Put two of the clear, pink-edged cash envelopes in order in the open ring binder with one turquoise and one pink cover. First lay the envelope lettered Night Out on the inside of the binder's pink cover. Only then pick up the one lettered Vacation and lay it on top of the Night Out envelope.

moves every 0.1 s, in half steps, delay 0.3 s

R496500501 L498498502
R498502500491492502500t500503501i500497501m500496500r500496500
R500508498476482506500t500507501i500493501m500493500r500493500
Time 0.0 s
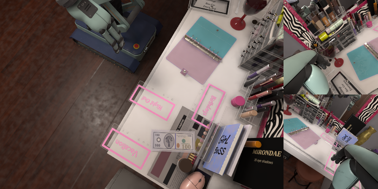C575 R472617327501600500587499450096t515488623i521606624m504606625r487607622e374551373 L565617405499600500413500549096t515512623i521394624m504394625r487393622e563588496

R501516496461472513500t500510501i500490501m500490500r500490500
R501522494449462520500t500511500i500489500m500489500r500490500
R503526495442456523500t500511500i500490500m500489500r500489500
R504530493442456523500t500511500i500490500m500489500r500489500
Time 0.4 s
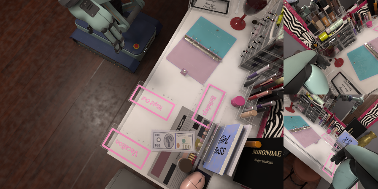C575 R472619325497599484592497461089t515495624i521598626m504600625r488600622e376549373 L565617405499600500413499549096t515512623i521394624m504394625r487393622e563588496

R502532490446458524500t500511500i500490500m500489500r500489500
R500530488448460524500t500511500i500489500m500489500r500489500
R501530486449462522500t500511500i500489500m500489500r500489500
R501528486451464521500t500510500i500489500m500489500r500489500
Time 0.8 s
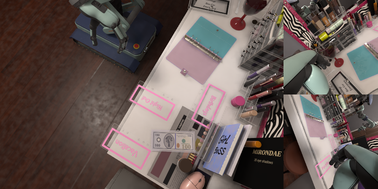C575 R474625322492583445600504491063t515508624i521585626m504586625r488586622e379548371 L565617405499600500413499549096t515512623i521394624m504394625r487393622e563588496

R499530485453464519500t500510500i500489500m500489500r500489500
R499530485455466520500t500508500i500495500m500495500r500495500
R499530485457468520500t500503500i500496500m500496500r500496500
R499530484458468518500t500503500
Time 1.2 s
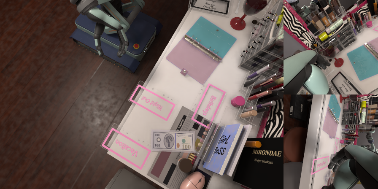C575 R475631318499557418597521513037t515520624i521572626m504572625r488572622e379556365 L565617405499600500413499549096t515512623i521394624m504394625r487393622e563588496

R497530483460468518500t500504499i500495499m500497499
R497532483459470520500t500501500i500499500m500499500
R497532483459470520500
R498530481462468519500
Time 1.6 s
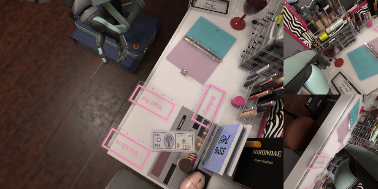C575 R476637314514531406588540526027t515525624i521567625m504568625r488569622e379564361 L565617405499600500413499549096t515512623i521394624m504394625r487393622e563588496

R498530481464468519500i500501500
R498530481464468519500
R497530483464468519500
R498530481465468522500
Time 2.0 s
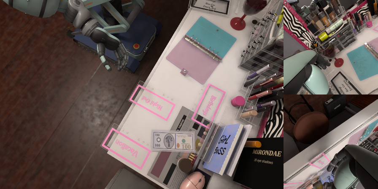C575 R477642310530509405576558530027t515525624i521567626m504568625r488569622e380568359 L565617405499600500413499549096t515512623i521394624m504394625r487393622e563588496

R500530482467466522500
R499528484469466524500
R497528483470464527500
R499528484474464529500
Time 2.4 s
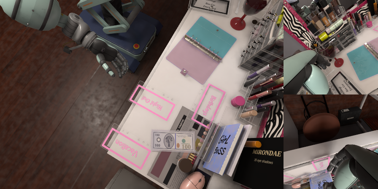C575 R479649306555490417556578527028t515525624i521568625m504568625r488569622e381575356 L565617405499600500413499549096t515512623i521394624m504394625r487393622e563588496

R499526484477464532500
R499526484479464535500
R497522485485468536500
R498518489491472537500
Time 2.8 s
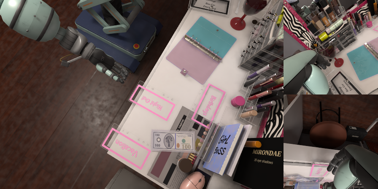C575 R481655304576490436530593522028t515525624i521568625m504568625r488569622e381578355 L565617405499600500413499549096t515512623i521394624m504394625r487393622e563588496

R502516492495474538500
R505516493500474543500e539506477
R508518491504474550500e531532478
R502514490508480544500e525554478
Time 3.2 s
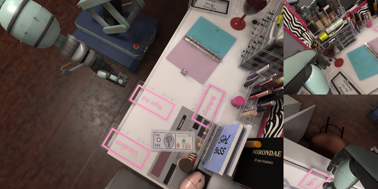C575 R482661302589508455500599517028t515525624i521568625m504568625r488569622e385578353 L565617405499600500413499549096t515512623i521394624m504394625r487393622e563588496

R497508495509488535500e516566483
Re506558489
R495498503501500506500
R497496504500500500500
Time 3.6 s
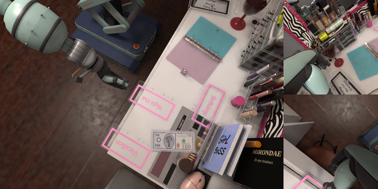C575 R484665301587538469467592519028t515525624i521568625m504568625r488569622e389581350 L565617405499600500413499549096t515512623i521394624m504394625r487393622e563588496

hold
R497498504
R499498504t500502500i500499500m500498500r500498500
R515498495500498500500t500505500i500495500m500495500r500495500
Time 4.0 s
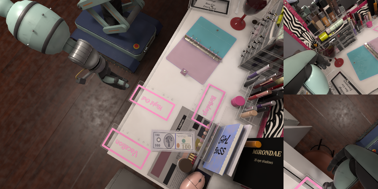C575 R484665301586540469464591520028t515525624i521568625m504568625r488569622e389582350 L565617405499600500413499549096t515512623i521394624m504394625r487393622e563588496

R532500484t500505500m500495500r500495500
R535502478t500505500i500495500m500495500r500495500
R529500479498500498500t500504500i500495500m500495500r500495500
R516498489t500504500i500495500m500495500r500495500
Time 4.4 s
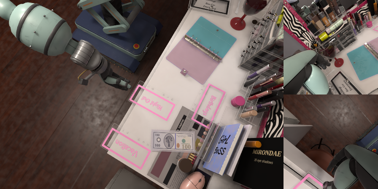C575 R488666299586541470464591520020t515529624i521564625m504564625r488565622e390591349 L565617405499600500413499549096t515512623i521394624m504394625r487393622e563588496

Rt500504500i500495500m500495500r500495500 L497498504
Rt500504500i500494500m500495500r500495500
Rt500505500i500494500m500495500r500495500
Rt500505500i500494500m500494500r500494500
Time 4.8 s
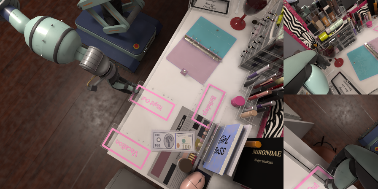C575 R493666296586540469465591520010t515534624i521559626m504558626r488559622e392603349 L565617405499600500413499549096t515512623i521394624m504394625r487393622e563588496

Rt500505500i500495500r500495500
Rt500505500
Rt500505498i500496498m500499499r500495500
Rt501511496i499494497m500498498r500498499
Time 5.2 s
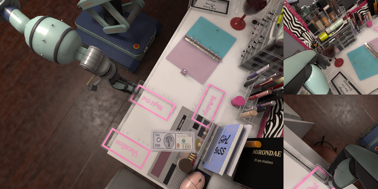C575 R493666296586540469465591520000t515538625i521553626m504552626r487553622e392603349 L565617405499600500413499549096t515512623i521394624m504394625r487393622e563588496

Rt501515493i499491496m500497497r501497498
R491496502i499493497m500497498r501496498
R489496504t501515494i499492497m500496498r501497499
Rt501514495
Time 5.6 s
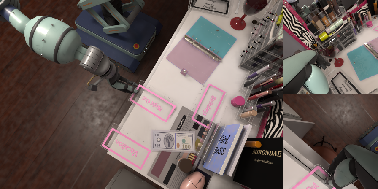C575 R493666296587540469465592520000t515539624i521551625m504552625r487551622e392603348 L565617405499600500413499549096t515512623i521394624m504394625r487393622e563588496

hold
Ri500492497m501497499
hold
R491490504
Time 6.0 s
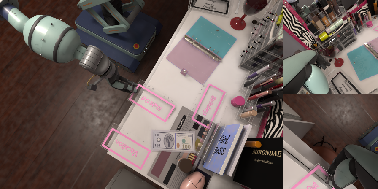C575 R493666296587540469465592520000t515539624i520551625m504551625r488551622e391602348 L565617405499600500413499549096t515512623i521394624m504394625r487393622e563588496

R486476507
R487452514498502498500
R498424522499502496500
R514414531497502495500
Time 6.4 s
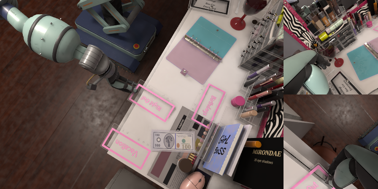C575 R493664297587540469465592520000t515540624i521551625m504551625r488551622e391599348 L565617405499600500413499549096t515512623i521394624m504394625r487393622e563588496

R534422543497502495500
R546442556497504495500
R559462565497504493500
R566476570495504493500
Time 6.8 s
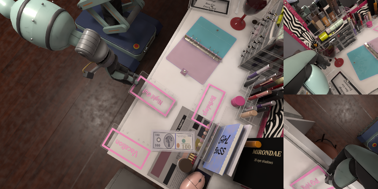C575 R497648302587537467468593519000t515540624i521551625m504551625r488550622e390590349 L565617405499600500413499549096t515512623i521394624m504394625r487393622e563588496

R569486573495504493500
R571492575495504493500
R571498575
R569504575497502495500
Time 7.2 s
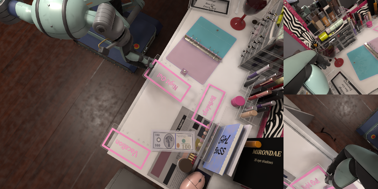C575 R512642316587532464472594518000t515540624i521551625m504551625r488550622e398611347 L565617405499600500413499549096t515512623i521394624m504394625r487393622e563588496

R569510573497504493500
R567526564497504493500
R558548548497502493500
R541562529497502495500
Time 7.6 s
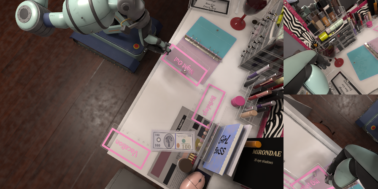C575 R528642332588528461476596516000t515540624i521551625m504551625r488550622e414626348 L565617405499600500413499549096t515512623i521394624m504394625r487393622e563588496

R520556510499502496500
R506536499498502498500
R498518500
hold
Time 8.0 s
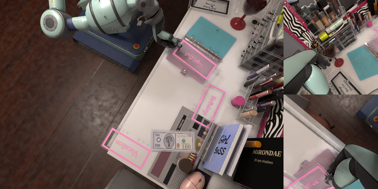C575 R538653339588524459480597515000t515540624i521551625m504551625r488550622e423636352 L565617405499600500413499549096t515512623i521394624m504394625r487393622e563588496

hold
hold
Rm500498499r500498499
hold
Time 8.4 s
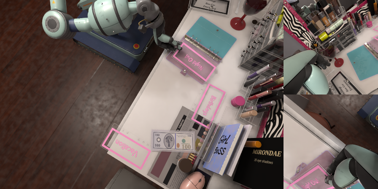C575 R538656339588524458480597514000t515540624i521551625m504551625r488550622e423637352 L565617405499600500413499549096t515512623i521394624m504394625r487393622e563588496

R498496500
hold
hold
hold
R497498516500506500500
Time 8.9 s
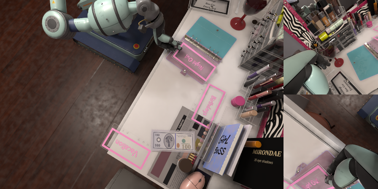C575 R538656339588524458480597514000t515540624i521551625m504551625r488549621e423637352 L565617405499600500413499549096t515512623i521394624m504394625r487393622e563588496

R497498528498512500500
R498500522498510500500
R498498508
hold
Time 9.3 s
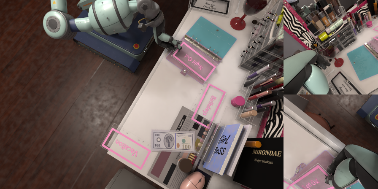C575 R538655341586524455481597515000t515540624i521551625m504551625r488549621e424638353 L565617405499600500413499549096t515512623i521394624m504394625r487393622e563588496

hold
R497502504510500512500t501510497i499493498m500499500
R495504503520502524500t500503499i500498499r500499500
R498504502523502529500t500499500i500500499m500501500r500501500
